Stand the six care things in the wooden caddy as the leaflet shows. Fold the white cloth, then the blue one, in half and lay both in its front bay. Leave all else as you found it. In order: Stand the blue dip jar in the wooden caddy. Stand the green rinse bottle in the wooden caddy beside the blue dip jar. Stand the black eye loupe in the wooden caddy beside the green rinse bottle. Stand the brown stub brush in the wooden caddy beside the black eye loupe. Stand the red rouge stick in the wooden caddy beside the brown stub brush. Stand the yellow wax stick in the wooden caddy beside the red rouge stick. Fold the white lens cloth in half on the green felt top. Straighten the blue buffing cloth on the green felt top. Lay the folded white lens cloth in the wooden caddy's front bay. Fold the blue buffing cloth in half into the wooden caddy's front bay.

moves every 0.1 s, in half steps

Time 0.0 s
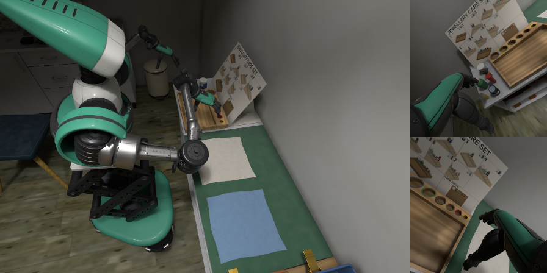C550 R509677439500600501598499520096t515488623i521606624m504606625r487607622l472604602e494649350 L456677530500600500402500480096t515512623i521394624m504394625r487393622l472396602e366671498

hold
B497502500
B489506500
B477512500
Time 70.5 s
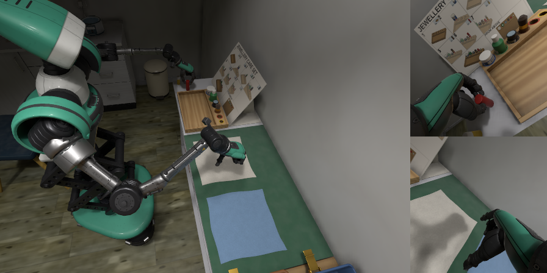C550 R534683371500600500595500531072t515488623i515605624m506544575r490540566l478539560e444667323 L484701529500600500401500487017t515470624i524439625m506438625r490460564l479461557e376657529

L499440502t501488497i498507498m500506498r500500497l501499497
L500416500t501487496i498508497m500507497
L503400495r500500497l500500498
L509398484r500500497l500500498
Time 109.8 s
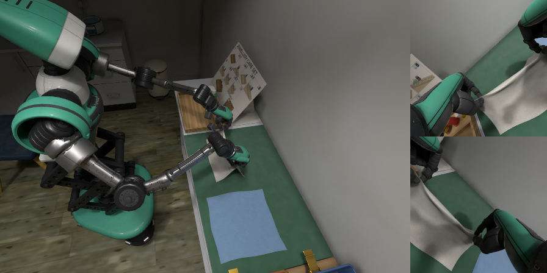C550 R540689373498600499593502536000t515539623i517553624m506545563r490543556l478542551e446667328 L531689422500600499400500492000t516457622i516443625m506455563r490457556l478458551e437654469

R518494503500494500500 L504502501500494500500e506484502
R496530499 L485536497e494514508
R475544494 L470544493e487530518
R458548490 L457548491
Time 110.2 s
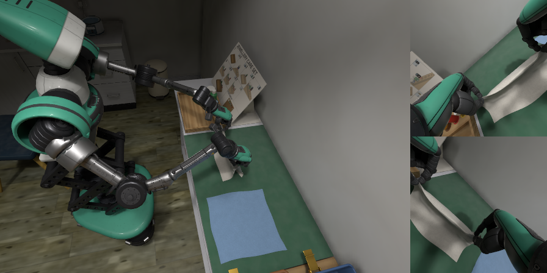C550 R540692373498600499592502538000t515539623i517553624m506545563r490543556l478542551e446668328 L529693421500600499401500489000t516457622i516443625m506455563r490457556l478458551e437654470

R451544490 L451542490
R450540491 L451538490
R450540491 L453540491
R451540490 L453542491
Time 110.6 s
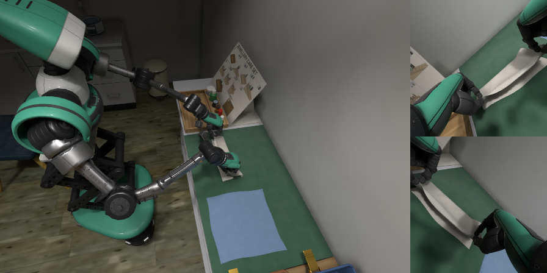C550 R530701371499600499593501538000t515539623i517553624m506545563r490543556l478542551e437673321 L519701419501600499401501489000t516457622i516443625m506455563r490457556l478458551e432662475

R451542490 L453540491
R450542491 L451540490
R448540490 L450540491
R451536490 L453536491
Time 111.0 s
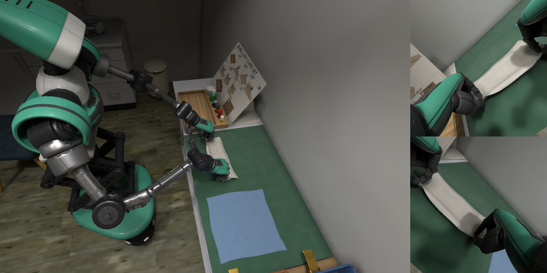C550 R521709369499600500593501538000t515539623i517553624m506545563r490543556l478542551e428677315 L510710417500600499401500489000t516457622i516443625m506455563r490457556l478458551e428669478

R457530491 L457528491
R473516496 L472516495
L490506497
hold
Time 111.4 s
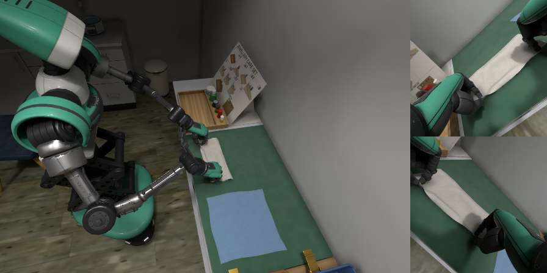C550 R515713368499600500593501537000t515539623i517553624m506545563r490543556l478542551e423678312 L504713416501600500401500489000t516457622i516443625m506455563r490457556l478458551e425672479

R498506499
hold
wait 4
R498504499t501510497i501491496m500500501r500500501 L501498498t501492497i502511496m500500501r500500501
Rt500495500i499506500m500499505r500499504l501498502 L501496498t500508501i500497500m500501505r500500503l500500502e505492503
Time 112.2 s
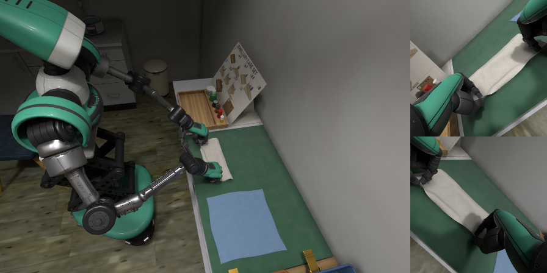C550 R515713368499600500593501538000t515539623i517553624m506545563r490543556l478542551e423678312 L504713416500600500401500489000t516457623i516443625m506455563r490457556l478458551e425672479

R498502499t500478502i498523502m500499510r500498508l501498506 L500496500t499525502i499481501m500501510r500504506l501503505
R498498499t500472501i498528501m500500507r500499506l501498507 L500494500t499531502i499475501m500500507r500504507l501503507
R500484500t500476501i499530501m500500503l500499505 L498490499t499525501i499478501m500500503r500502507
R502468501t500488500i499524499m500500502r500500502l500499503 L500480500m500500502l500500504
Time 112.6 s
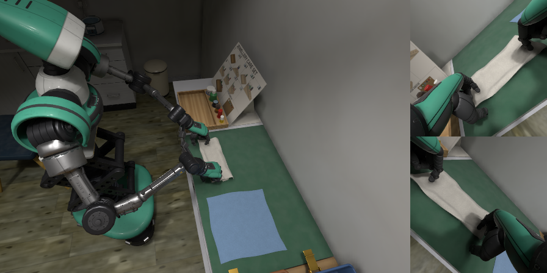C550 R514712367498600499593502537031t515515624i515578625m506544571r490541563l479540558e423677312 L504712416500600500401500489031t515484625i515421626m506456571r490461564l479461558e426670480

R503438502i500510499m500500503r500500502 L499460502m500500503r500500502l500500502
R507416505500498500500i500499500 L499438504r500500501
R525416523500494500500i500494501r500500502 L506418512500496500500m500500502
R547432544500490500500i500494501 L517418524500494500500
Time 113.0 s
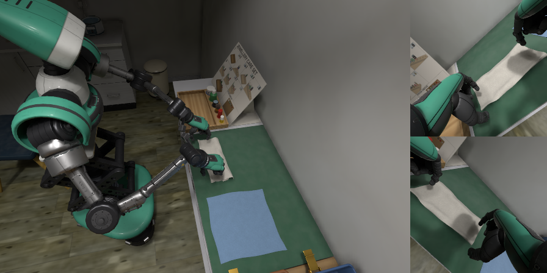C550 R517698369499600499592501539039t515511624i515585625m506544574r490541565l478539559e428674313 L504701417500600499401500488037t515489624i515418626m506456574r490460566l478461559e428667480

R568462563500486500500r500499501 L535440547500488500500
R579486571501484498500 L552470569502484501500
R583500577501484498500 L559490579500482503500e510476517
R579500571500486497500 L555496574502482501500e508478516
